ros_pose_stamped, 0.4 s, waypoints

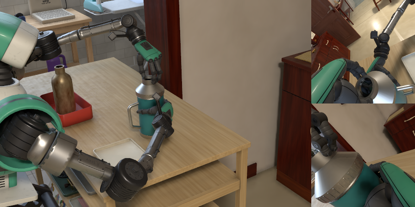R 600 117 114, -16 96 -21, 99 16 1, 96, tips 16 -10 123, 22 106 124, 5 101 127, -11 101 122, -28 99 105. L 599 119 236, 1 0 -100, -23 97 0, 46, tips 13 -17 124, 24 -78 125, 7 -78 125, -10 -43 56, -22 -42 51. Base. Camera -106 -1211 834, 43 79 -42, 86 -50 -6
right_pose: {position: {x: 0.5999, y: 0.1165, z: 0.1145}, orientation: {x: -0.501, y: -0.595, z: -0.409, w: 0.477}}
right_gripper: {position: 0.0960}
right_thumb: {thumb_x: 0.0161, thumb_y: -0.0103, thumb_z: 0.1231}
right_index: {index_x: 0.0223, index_y: 0.1058, index_z: 0.1241}
right_middle: {middle_x: 0.0051, middle_y: 0.1011, middle_z: 0.1267}
right_ring: {ring_x: -0.0110, ring_y: 0.1011, ring_z: 0.1225}
right_little: {little_x: -0.0275, little_y: 0.0993, little_z: 0.1050}
left_pose: {position: {x: 0.5993, y: 0.1187, z: 0.2358}, orientation: {x: -0.118, y: 0.993, z: -0.001, w: 0.003}}
left_gripper: {position: 0.0461}
left_thumb: {thumb_x: 0.0133, thumb_y: -0.0170, thumb_z: 0.1241}
left_index: {index_x: 0.0239, index_y: -0.0783, index_z: 0.1255}
left_middle: {middle_x: 0.0066, middle_y: -0.0780, middle_z: 0.1255}
left_ring: {ring_x: -0.0101, ring_y: -0.0432, ring_z: 0.0561}
left_little: {little_x: -0.0218, little_y: -0.0420, little_z: 0.0511}
base: {forward: 0.0000, left: 0.0000, turn_left: 0.000}

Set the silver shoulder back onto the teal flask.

right_pose: {position: {x: 0.6012, y: 0.1158, z: 0.1120}, orientation: {x: -0.503, y: -0.595, z: -0.407, w: 0.477}}
right_gripper: {position: 0.0838}
right_thumb: {thumb_x: 0.0122, thumb_y: 0.0188, thumb_z: 0.1251}
right_index: {index_x: 0.0208, index_y: 0.0794, index_z: 0.1289}
right_middle: {middle_x: 0.0046, middle_y: 0.0884, middle_z: 0.1271}
right_ring: {ring_x: -0.0108, ring_y: 0.0941, ring_z: 0.1235}
right_little: {little_x: -0.0278, little_y: 0.1000, little_z: 0.1046}
left_pose: {position: {x: 0.5997, y: 0.1186, z: 0.2333}, orientation: {x: 0.144, y: 0.990, z: -0.002, w: -0.001}}
left_gripper: {position: 0.0331}
left_thumb: {thumb_x: 0.0133, thumb_y: -0.0181, thumb_z: 0.1242}
left_index: {index_x: 0.0240, index_y: -0.0776, index_z: 0.1255}
left_middle: {middle_x: 0.0066, middle_y: -0.0774, middle_z: 0.1255}
left_ring: {ring_x: -0.0103, ring_y: -0.0428, ring_z: 0.0556}
left_little: {little_x: -0.0212, little_y: -0.0412, little_z: 0.0513}
base: {forward: 0.0001, left: 0.0000, turn_left: 0.000}
